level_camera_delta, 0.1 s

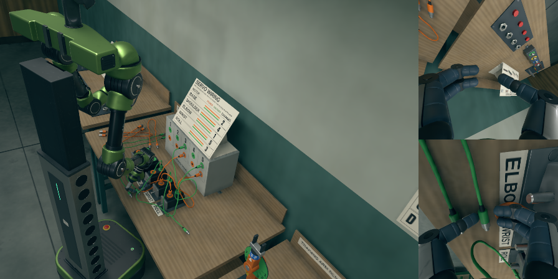R -257 1356 1287, 10 99 -7, 83 -5 56, 25, tips 0 -23 129, 12 17 128, -12 21 130. L -504 1015 1954, -14 85 51, -93 -29 23, 30, tips 0 24 129, 12 -23 131, -12 -23 131. Base. Camera 1359, 7 59 81, 99 -11 0

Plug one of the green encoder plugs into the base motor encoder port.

R501503501499500500493t500505501i500499503m500496501 L501500500500500500501t500500500i500500500m500500500 B500500500
